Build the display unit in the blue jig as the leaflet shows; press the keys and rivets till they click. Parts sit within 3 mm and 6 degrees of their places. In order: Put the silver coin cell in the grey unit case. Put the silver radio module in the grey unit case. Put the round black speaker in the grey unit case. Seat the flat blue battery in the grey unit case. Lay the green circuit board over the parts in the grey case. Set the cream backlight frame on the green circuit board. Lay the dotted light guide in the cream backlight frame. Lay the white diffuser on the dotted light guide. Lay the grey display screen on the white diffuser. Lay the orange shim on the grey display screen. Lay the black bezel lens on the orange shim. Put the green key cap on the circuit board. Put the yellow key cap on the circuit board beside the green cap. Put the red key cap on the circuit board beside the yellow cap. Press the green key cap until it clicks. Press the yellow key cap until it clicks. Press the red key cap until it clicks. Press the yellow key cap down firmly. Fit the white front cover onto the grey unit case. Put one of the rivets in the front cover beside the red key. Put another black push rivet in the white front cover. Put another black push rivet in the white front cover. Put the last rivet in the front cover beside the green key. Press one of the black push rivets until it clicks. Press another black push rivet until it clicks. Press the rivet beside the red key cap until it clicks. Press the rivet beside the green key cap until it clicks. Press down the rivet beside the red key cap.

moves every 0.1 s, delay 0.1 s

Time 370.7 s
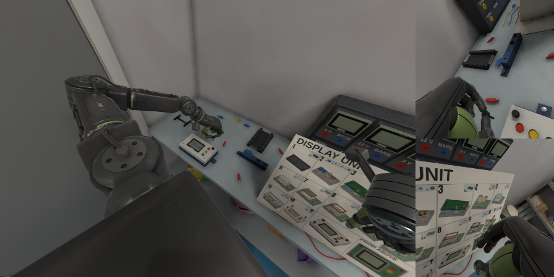C549 R590597264500600500600500494019t515530624i524564625m506564625r490541566l478539559e608527206 L500628365504600498402503478002t518466606i518443608m507455563r490457556l478458551e413552330 E553549

L454499519499497501500e482503480
L457499518499497501500e485505482
L465499514500498501500
L475500510500498501500
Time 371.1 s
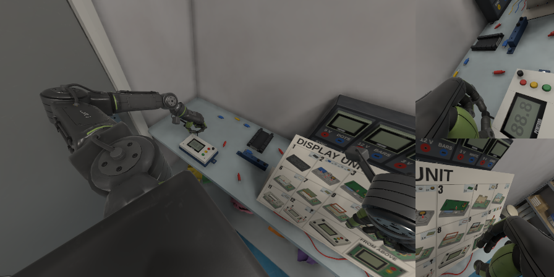C549 R590597264500600500600500494019t515530624i524564625m506564625r490541566l478539559e609527206 L482629373503600497403502474002t518466606i518443608m507455563r490457556l478458551e407554322 E553549

L487499505
hold
hold
hold
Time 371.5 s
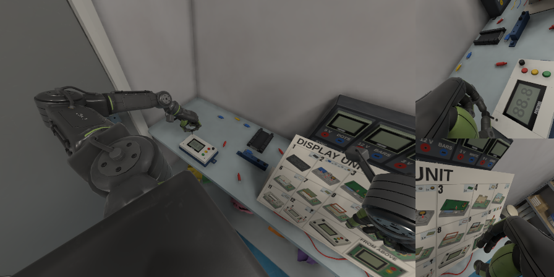C549 R590597264500600500600500494019t515530624i524564625m506564625r490541566l478539559e609527206 L478629375503600497404502473002t518466606i518443608m507455563r490457556l478458551e406554320 E553549

hold
L500501499
L499503498
L499503498501500500500
L499503498
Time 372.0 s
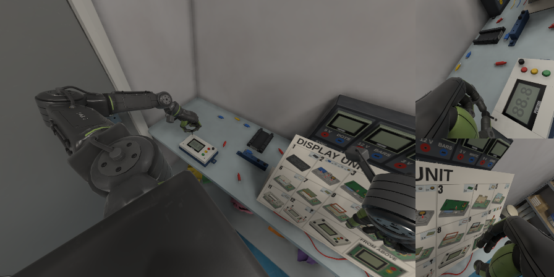C549 R590597264500600500600500494019t515530624i524564625m506564625r490541566l478539559e609527206 L478630375503600497404502473002t518466606i518443608m507455563r490457556l478458551e406554321 E553549

L499502498
L500501499
L501501500
L501501500
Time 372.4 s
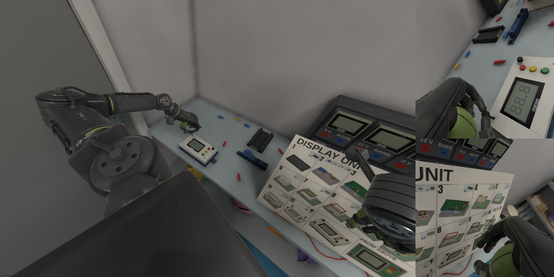C549 R590597264500600500600500494019t515530624i524564625m506564625r490541566l478539559e609527206 L478631375503600498404502473002t518466606i518443608m507455563r490457556l478458551e406555321 E553549

L501501499
L500501498
hold
hold
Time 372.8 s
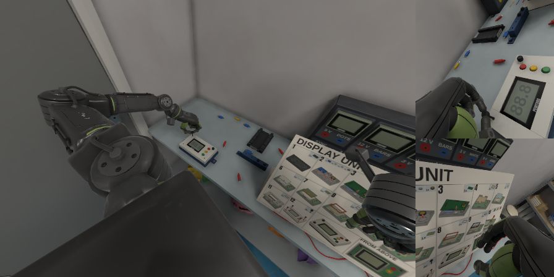C549 R590597264500600500600500494019t515530624i524564625m506564625r490541566l478539559e609527206 L478632375503600498404502473002t518466606i518443608m507455563r490457556l478458551e406555321 E553549

hold
L500503499
L500508499
L500510499
L499509499
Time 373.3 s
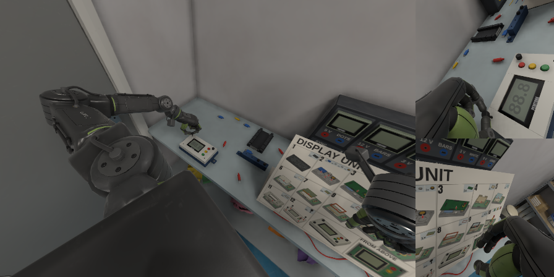C549 R590597264500600500600500494019t515530624i524564625m506564625r490541566l478539559e609527206 L478635375503600498404502473002t518466606i518443608m507455563r490457556l478458551e407555322 E553549

L500504499
hold
hold
Lt500495498i501505497
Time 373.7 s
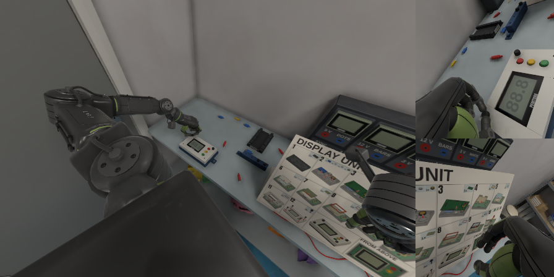C549 R590597264500600500600500494019t515530624i524564625m506564625r490541566l478539559e609527206 L478637375503600498404502473002t518466606i518443608m507455563r490457556l478458551e408555323 E553549

Lt500498499i500502499
Lt500501500i500499500
Lt500504501i499497500
Lt500506501i499495500
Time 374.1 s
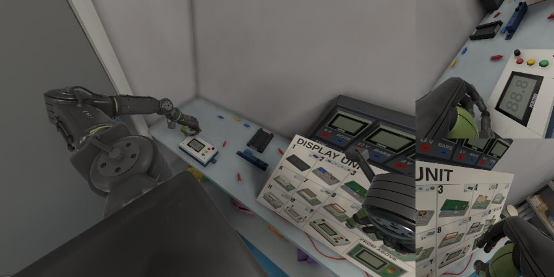C549 R590597264500600500600500494019t515530624i524564625m506564625r490541566l478539559e609527206 L478637375503600498404502473004t518467606i518442608m507455563r490457556l478458551e408555323 E553549

Lt500506501i499493499m500501505r500500503l500502504
Lt500502500i500495500m500502507r500501504l500501503
Lt500499499i500498500m500502508r500502507l501502506
L500498498m500500506r500501504l501501502
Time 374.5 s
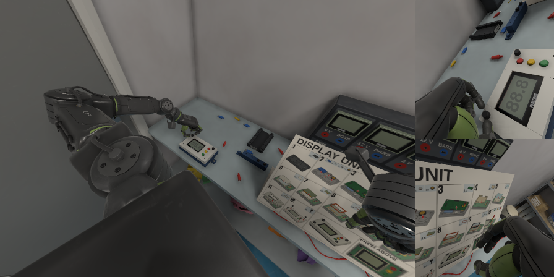C549 R590597264500600500600500494019t515530624i524564625m506564625r490541566l478539559e609527206 L478637375503600498404502473012t518472607i518435608m507456567r490458558l478460553e408555323 E553549

L500493498m500499504r500499504l500500502
L500487499r500500502l500500502
L500482499r500500502
L500481499m500500501
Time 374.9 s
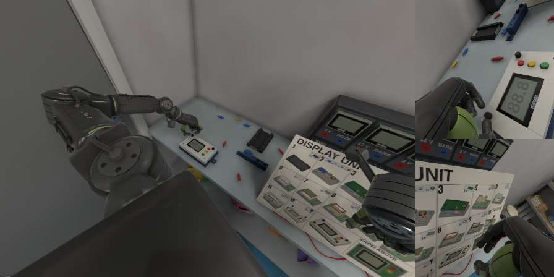C549 R590597264500600500600500494019t515530624i524564625m506564625r490541566l478539559e609527206 L478634375503600498404502473010t518471606i518435608m507456573r490459564l478460557e407554321 E553549

L500487499r500501501l500500502
Lr500501501
Ll501500501
Lr500500501
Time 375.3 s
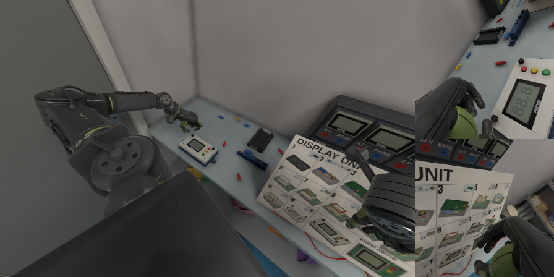C549 R590597264500600500600500494019t515530624i524564625m506564625r490541566l478539559e609527206 L478630375503600498404502473010t518470606i518435608m507456574r490460565l478460559e406554321 E553549

L502499498i500501499
L510499494500501499500i500501500
L520499489500502499500
L531498484501502500500
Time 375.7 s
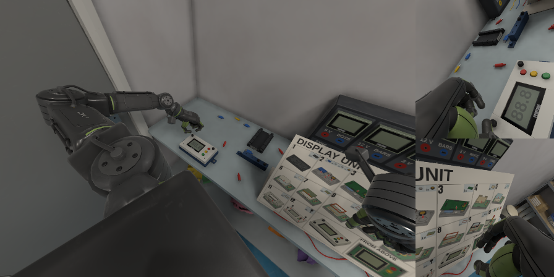C549 R590597264500600500600500494019t515530624i524564625m506564625r490541566l478539559e609527206 L483630373503600498403503475010t518470606i518436608m507456574r490460566l479460559e407554322 E553549

L540498480501502500500
L545499477501503500500
L546499477501503500500
L546498477500503499500
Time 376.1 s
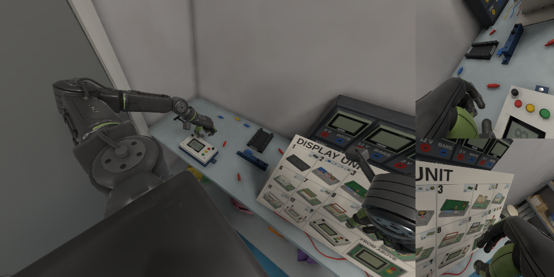C549 R590597264500600500600500494019t515530624i524564625m506564625r490541566l478539559e608527206 L499630365503600499402503478010t518470606i518436608m507456574r490460566l479460559e412552328 E553549

L546498477500503499500
L546499477501503499500
L546499476501503500500
L545499476500503500500
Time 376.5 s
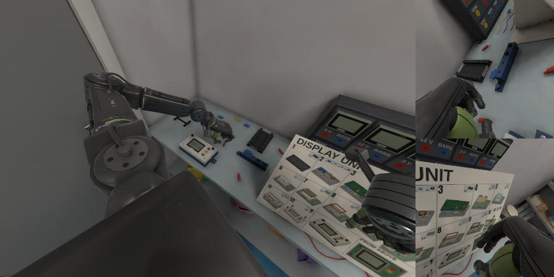C549 R590597264500600500600500494019t515530624i524564625m506564625r490541566l478539559e608527206 L522630354503600500401503483010t518470606i518436608m507456574r490460566l479460559e428553341 E553549

L546499477500503499500e541501522
L546499477501503499500
L545498478501503499500
L544499477500502500500
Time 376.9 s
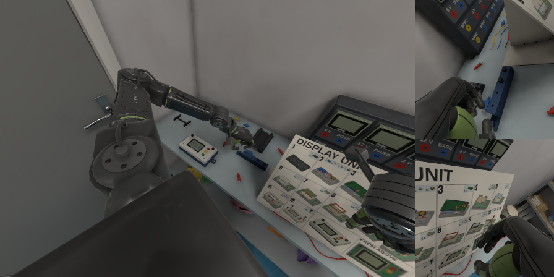C549 R590597264500600500600500494019t515530624i524564625m506564625r490541566l478539559e608527207 L543630345504600500401504489010t518470606i518436608m507456574r490460566l479460559e446554349 E553549

L541500479500502500500
L531504484
L520507489501501499500
L509504494
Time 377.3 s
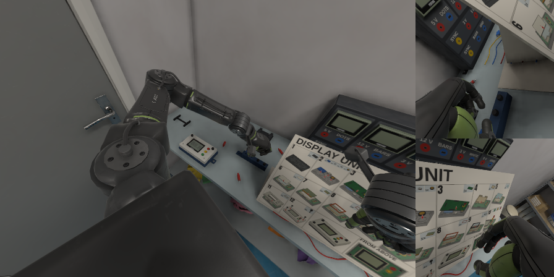C549 R590597264500600500600500494019t515530624i524564625m506564625r490541566l478539559e608527207 L557632338504600500401504491010t518470606i518436608m507456574r490460566l479460559e461557352 E553549

L502500497
hold
L500499499500500500500
hold
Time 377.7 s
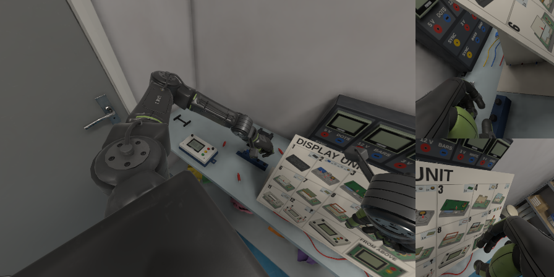C549 R590597264500600500600500494019t515530624i524564625m506564625r490541566l478539559e608527207 L558633338504600500401504491010t518470606i518436608m507456574r490460566l479460559e462557352 E553549

L500501499e502496501
L500508500
L501515500
L501516500
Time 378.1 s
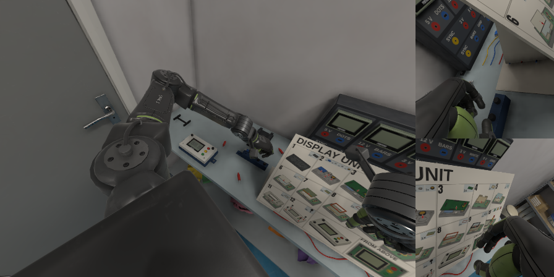C549 R590596264500600500600500494019t515530624i524564625m506564625r490541566l478539559e608526207 L558636338504600500401504491010t518470606i518436608m507456574r490460566l479460559e464557352 E553549

L500513499
L500506498
hold
hold
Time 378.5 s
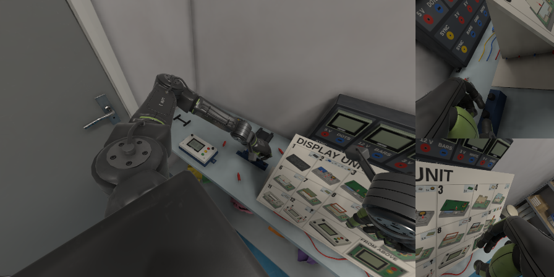C549 R590596264500600500600500494019t515530624i524564625m506564625r490541566l478539559e608526207 L558640338504600500401504491010t518470606i518436608m507456574r490460566l479460559e465560352 E553549

Lt500495501i501505500
hold
Lt500496500i501505500
Lt500498500i500505500
Lt500502499i500501499
